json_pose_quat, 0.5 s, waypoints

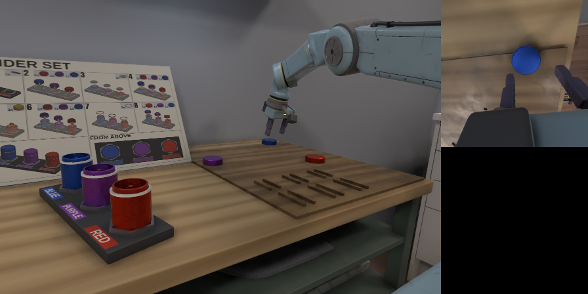R 802 -213 54, 28 3 -96, 10 -100 0, 61. Base. Camera 73 430 206, 83 -51 -21, -52 -85 2
{"arm": {"position": [0.802, -0.213, 0.054], "rotation": [0.007, -0.989, -0.049, -0.140], "gripper": 0.061}, "base": [0.000, 0.000, 0.000]}

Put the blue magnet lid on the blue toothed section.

{"arm": {"position": [0.815, -0.208, 0.026], "rotation": [0.009, -0.989, -0.047, -0.141]}}
